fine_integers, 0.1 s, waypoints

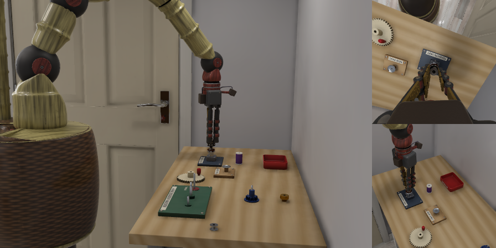R 643 -91 100, 1 0 -100, 39 92 0, 23. Base. Camera -414 -1369 453, 58 79 -18, 81 -59 0
64280,-9142,9996,6201,30743,-9,2263,0,0,0

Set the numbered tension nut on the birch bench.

64272,-9158,10038,6028,30796,-16,1266,80,52,1
